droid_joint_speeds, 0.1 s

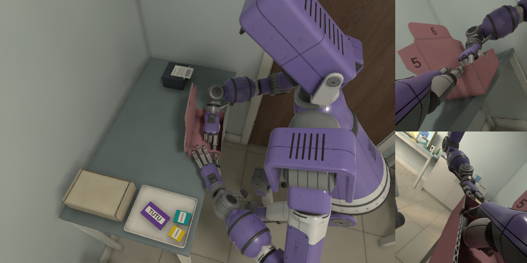R joints 41 33 -30 100 88 -75 -76, 362 -60 732, -5 32 -94, -17 93 33, 0, tips 33 77 95, 29 116 120, 5 40 64, -10 38 58. L joints 6 41 -25 119 73 -17 -44, 334 65 727, 25 -47 -85, -63 58 -51, 36, tips 57 -102 76, 29 -147 92, 8 -159 94, -18 -148 94. Torso joints 390. Base. Camera 235 502 1670, 18 -53 -83, -95 -32 -1

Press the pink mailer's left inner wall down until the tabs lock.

[0.01, 0.04, 0.03, 0.01, 0.04, -0.02, -0.02, 1.00, 0.000, 0.000, 0.000, 0.000, 0.000, 0.000, 0.000, 0.000, 0.000, 0.000, 0.000, 0.000, -0.01, 0.15, -0.06, -0.01, 0.32, 0.20, -0.37, 0.78, 0.004, 0.001, -0.014, 0.000, 0.000, 0.000, 0.000, 0.014, 0.013, 0.000, 0.000, 0.000, -0.006, 0.000, 0.000, 0.00]
